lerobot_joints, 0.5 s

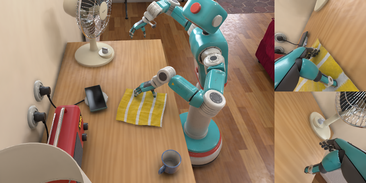R joints 124 62 -84 120 -102 83 -126, 391 -159 829, 3 0 -100, 100 8 3, 60, tips 10 -4 82, 14 66 83, 3 65 82, -8 66 80, -18 66 69. L joints 85 77 -59 123 74 -70 32, 382 205 758, 2 -1 -100, -97 26 -2, 63, tips 9 11 80, 14 -72 81, 2 -72 82, -8 -72 79, -19 -71 66. Torso joints 111. Camera 466 927 1507, -5 -70 -71, -100 6 0
{"right_j1.pos": 123.6, "right_j2.pos": 61.9, "right_j3.pos": -83.7, "right_j4.pos": 119.7, "right_j5.pos": -101.7, "right_j6.pos": 82.8, "right_j7.pos": -126.2, "right_grip.pos": 94, "right_thumb_x.pos": 10.2, "right_thumb_y.pos": -4.1, "right_thumb_z.pos": 81.7, "right_index_x.pos": 13.7, "right_index_y.pos": 65.9, "right_index_z.pos": 82.8, "right_middle_x.pos": 2.7, "right_middle_y.pos": 65.5, "right_middle_z.pos": 82.4, "right_ring_x.pos": -7.9, "right_ring_y.pos": 66.1, "right_ring_z.pos": 79.7, "right_little_x.pos": -18.1, "right_little_y.pos": 66.2, "right_little_z.pos": 68.9, "left_j1.pos": 85.2, "left_j2.pos": 76.6, "left_j3.pos": -58.8, "left_j4.pos": 122.7, "left_j5.pos": 73.9, "left_j6.pos": -69.7, "left_j7.pos": 31.9, "left_grip.pos": 100, "left_thumb_x.pos": 8.7, "left_thumb_y.pos": 10.8, "left_thumb_z.pos": 79.9, "left_index_x.pos": 13.7, "left_index_y.pos": -71.7, "left_index_z.pos": 81.0, "left_middle_x.pos": 2.3, "left_middle_y.pos": -71.5, "left_middle_z.pos": 81.7, "left_ring_x.pos": -8.0, "left_ring_y.pos": -72.1, "left_ring_z.pos": 79.3, "left_little_x.pos": -18.8, "left_little_y.pos": -71.0, "left_little_z.pos": 66.0, "t1.pos": 111.0}

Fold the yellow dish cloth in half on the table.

{"right_j1.pos": 123.6, "right_j2.pos": 62.0, "right_j3.pos": -83.7, "right_j4.pos": 119.8, "right_j5.pos": -101.7, "right_j6.pos": 82.8, "right_j7.pos": -126.2, "right_grip.pos": 93, "right_thumb_x.pos": 9.9, "right_thumb_y.pos": -4.6, "right_thumb_z.pos": 81.9, "right_index_x.pos": 13.5, "right_index_y.pos": 65.1, "right_index_z.pos": 82.8, "right_middle_x.pos": 2.7, "right_middle_y.pos": 65.3, "right_middle_z.pos": 82.4, "right_ring_x.pos": -8.0, "right_ring_y.pos": 65.9, "right_ring_z.pos": 79.8, "right_little_x.pos": -18.4, "right_little_y.pos": 66.9, "right_little_z.pos": 68.8, "left_j1.pos": 91.2, "left_j2.pos": 57.4, "left_j3.pos": -64.9, "left_j4.pos": 126.5, "left_j5.pos": 59.1, "left_j6.pos": -86.0, "left_j7.pos": 59.3, "left_grip.pos": 100, "left_thumb_x.pos": 12.3, "left_thumb_y.pos": 7.3, "left_thumb_z.pos": 81.0, "left_index_x.pos": 13.7, "left_index_y.pos": -71.8, "left_index_z.pos": 80.9, "left_middle_x.pos": 2.6, "left_middle_y.pos": -71.9, "left_middle_z.pos": 81.7, "left_ring_x.pos": -8.1, "left_ring_y.pos": -72.5, "left_ring_z.pos": 79.3, "left_little_x.pos": -18.8, "left_little_y.pos": -70.5, "left_little_z.pos": 66.2, "t1.pos": 111.3}
